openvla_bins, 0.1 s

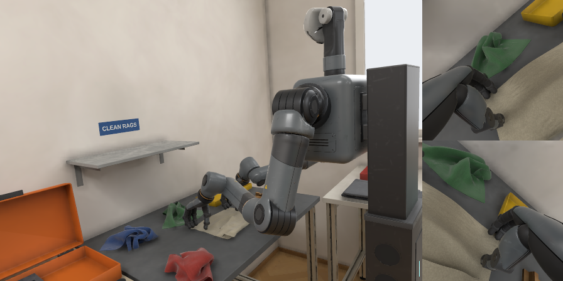R 94 307 1328, 9 99 13, -77 -1 64, 41, tips 16 18 123, 26 76 125, 6 76 125, -15 75 121. L -45 340 1161, 9 99 14, 77 2 -63, 42, tips 17 -19 123, 26 -78 125, 6 -78 125, -15 -75 121. Base. Camera 502, -8 -99 -13

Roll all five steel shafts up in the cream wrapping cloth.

128 130 128 128 128 128 109 128 128 128 128 128 128 128 128 128 128 128 128 128 130 128 128 128 129 109 128 128 128 128 128 128 128 128 128 128 128 128 128 128 128
